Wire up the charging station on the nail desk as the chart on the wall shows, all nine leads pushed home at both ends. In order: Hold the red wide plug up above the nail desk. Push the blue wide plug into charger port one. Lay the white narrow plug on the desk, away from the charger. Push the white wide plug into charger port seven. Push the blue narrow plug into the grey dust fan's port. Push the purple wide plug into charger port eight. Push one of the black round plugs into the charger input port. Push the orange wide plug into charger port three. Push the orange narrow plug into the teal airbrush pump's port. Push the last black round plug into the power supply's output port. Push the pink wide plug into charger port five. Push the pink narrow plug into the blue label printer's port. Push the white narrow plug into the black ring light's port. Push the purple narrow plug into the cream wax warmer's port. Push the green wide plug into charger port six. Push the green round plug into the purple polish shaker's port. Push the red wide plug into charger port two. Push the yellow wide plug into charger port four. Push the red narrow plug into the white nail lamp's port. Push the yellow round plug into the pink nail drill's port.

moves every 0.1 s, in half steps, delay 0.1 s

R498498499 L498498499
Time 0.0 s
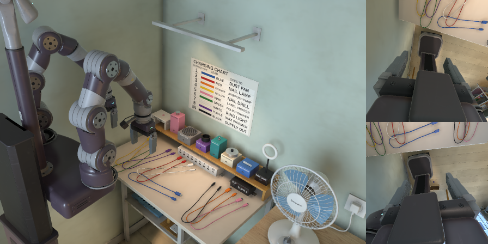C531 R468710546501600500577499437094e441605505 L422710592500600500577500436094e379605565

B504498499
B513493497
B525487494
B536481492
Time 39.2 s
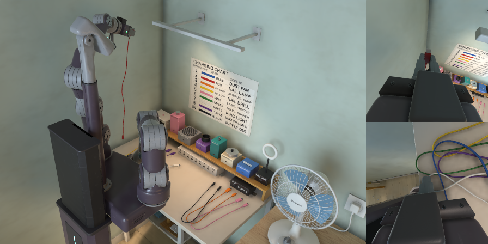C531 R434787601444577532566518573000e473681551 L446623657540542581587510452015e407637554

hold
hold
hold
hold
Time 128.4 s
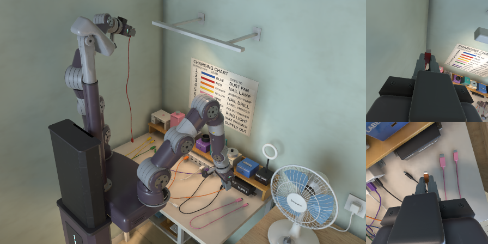C531 R563776564525596514549500413011e527656542 L447623657540542581587511452015e407637554

R422474508500466500500
R436476506500472503500
R457484505500480503500
R472490505499486501500
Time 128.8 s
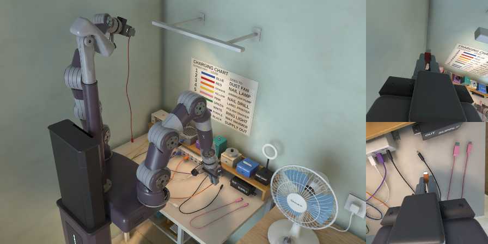C531 R548770566522596519567499426011e514652537 L446623656540542581587510452015e407637554

R486494502
hold
hold
hold
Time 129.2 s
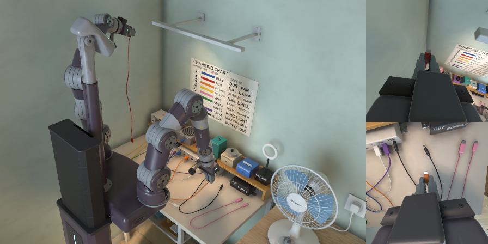C531 R545769567521596520571499430011e512650537 L446623657540542581587510452015e407637554

hold
R501492513
R504486524
R505486528501500501500
R504488530
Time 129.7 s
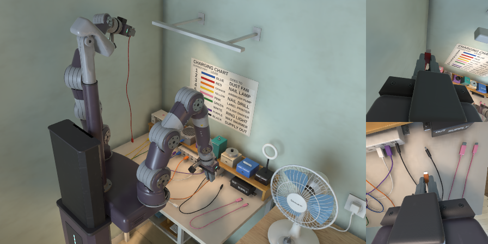C531 R545767569521596520571499430011e513649539 L446623656540542581587510452015e407637554

R503486533
R505484534e491498511 Le500500500
R506480536
R506478533499500499500
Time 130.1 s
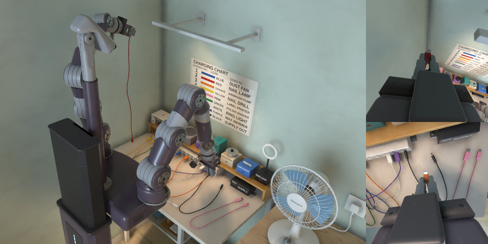C531 R546766576519596521572501430011e514648543 L446622657540542581587510452015e407636554

R508476534
R509480550
R514474575
R519478584
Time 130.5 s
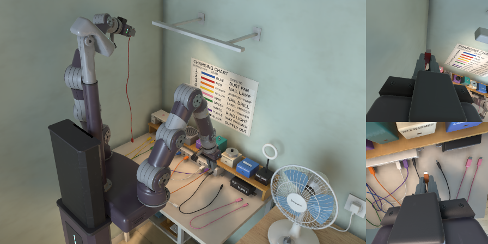C531 R548761585520596520571499430011e511648544 L446623657540542581587510452015e407637554

R521490577
R518502560
R513506540
R508504520
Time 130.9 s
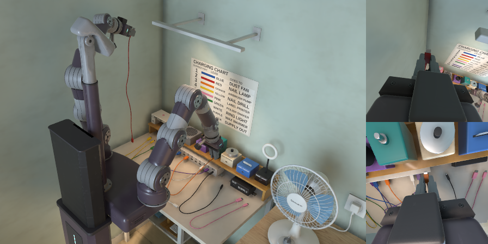C531 R552759601520596519571499430011e512653551 L446623657540542581587510451015e407637554

R503500506
hold
hold
hold
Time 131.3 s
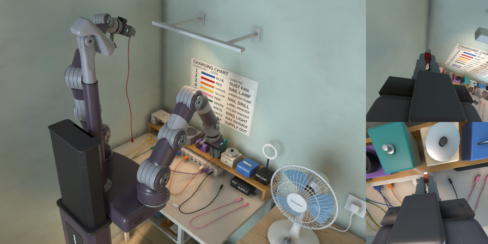C531 R553759604520596520571499430011e513655553 L446623657540542581587510452015e407637554

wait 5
R500498497
hold
hold
R497500500
R486506514
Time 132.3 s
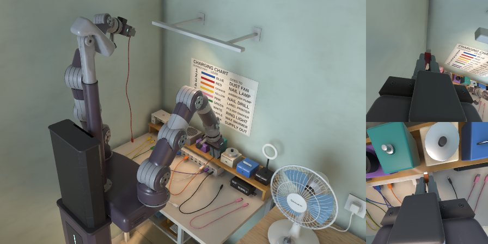C531 R554759604520596520571499430011e513655553 L446623657540542581587510452015e407637554

R472514529
R467520535
R468522533
R482522522
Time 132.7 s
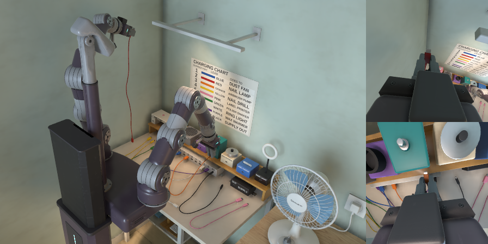C531 R548763610521596520571499430011e511657557 L446623657540542581587510452015e407637554

R496520510
R504512504
R506502503
R504498502
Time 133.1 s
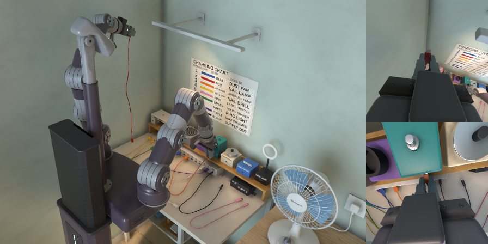C531 R547767613520596520571499430011e511661561 L446623657540542581587510451015e407637554

R504498502
R504498504
R506498506
R508496509
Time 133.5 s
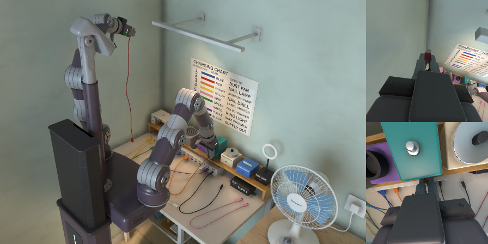C531 R548767614520596520571499430011e512662561 L446623657540542581587510451015e407637554

R511496509
R511498509
R510498510
R507496507
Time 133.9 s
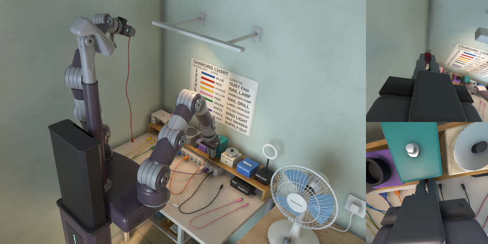C531 R550767615520596519571499430011e513663562 L446623657540542581587510451015e407637554

R507498504503500497500
hold
hold
R508498509
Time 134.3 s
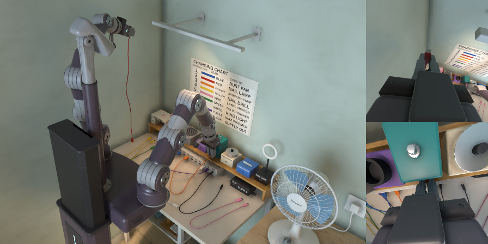C531 R550767616520596520572499430011e513664563 L446623656541542581587510452015e407637554

R511498512
R512498513
R514498514
hold
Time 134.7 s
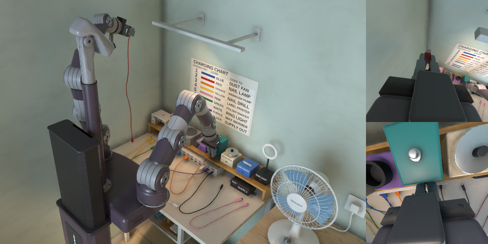C531 R551767617520596519572499430011e514664563 L446622656541542581587510451015e407637554

hold
R504498504
R500498500
hold
hold
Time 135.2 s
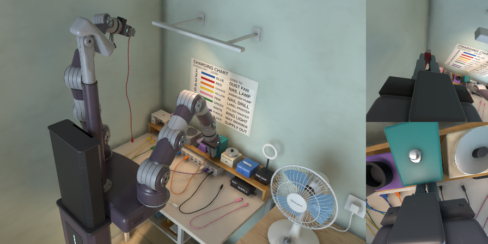C531 R551767617520596520571499430011e513664563 L446623657540542581587510452015e407637554

hold
R500498500500500500510
R500498500500500500505
hold
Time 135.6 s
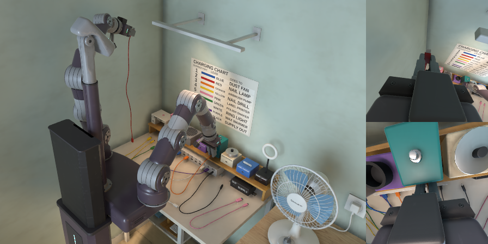C531 R551767617520596520571499430021e513664563 L446623657540542581587510452015e407637554

hold
R499494496
R495478491
R493466481500498500500
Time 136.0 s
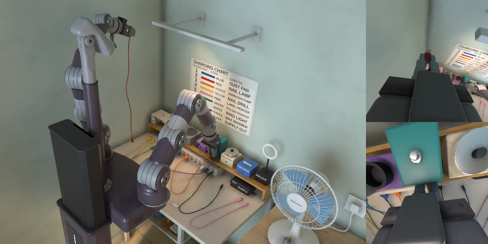C531 R551766617520596520571499430016e513664563 L446623657540542581587510452015e407637554

R495474460500492500500
R502492435500488500504
R508506412499484501500
R512514397497480503500
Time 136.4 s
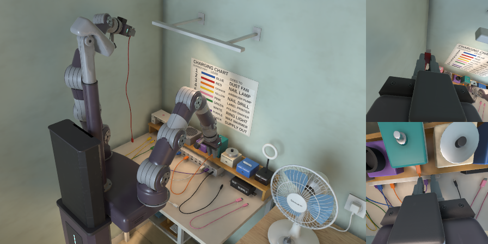C531 R551763606519596521576499435020e513658557 L446623657541542581587510451015e407637554

R517526393497478503500
R521534397497480500500
R529544417497484500500
R531552440497488500500
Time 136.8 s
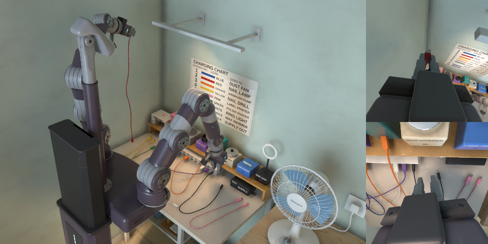C531 R555769585514596523585500447020e519654547 L446623657541542581587510451015e407637554

R526546461497492500500
R518532478
R506514489
R500502494
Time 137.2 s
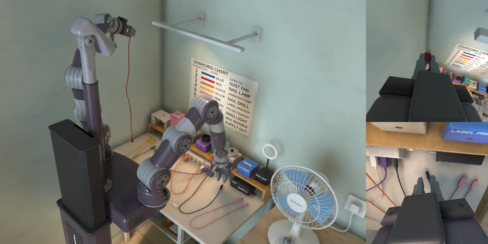C531 R560778578512597522588500452020e527660546 L447623657540542581587510451015e407637554

R499498499
hold
hold
hold
hold
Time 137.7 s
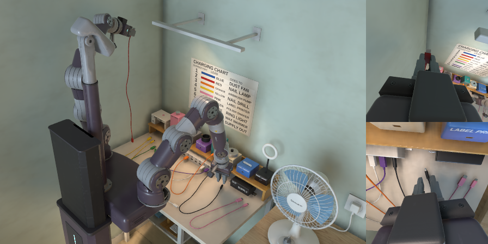C531 R560778578513597522587500452020e528660546 L446623657540542581587510451015e407637554

R499516499500494500500
R499532499500490500500
R501536499500490500500
R501534499501490501500
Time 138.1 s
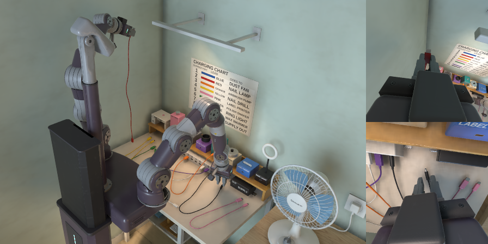C531 R560782578512597523590500456020e530663547 L446623657540542581587510451015e407637554

R500526500
R500518503501498499500
R500510503
R500506503
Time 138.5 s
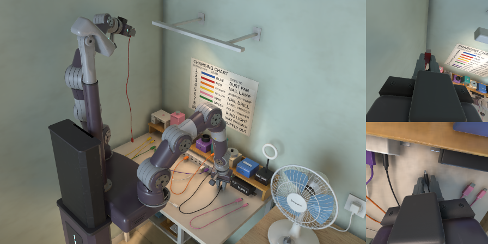C531 R560788578510596524591500459020e532669548 L447623657540542581587510452015e407637554

hold
hold
R499500499500500500480
hold
hold
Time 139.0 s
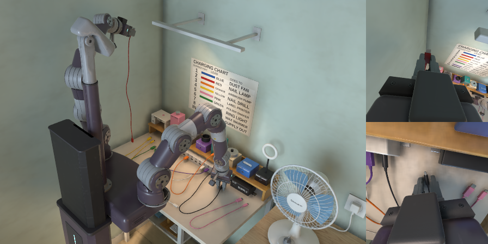C531 R560789579511596524591500459020e532670548 L446623657540542581587510452015e407637554

hold
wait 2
R497480494
R493456490
R490434487
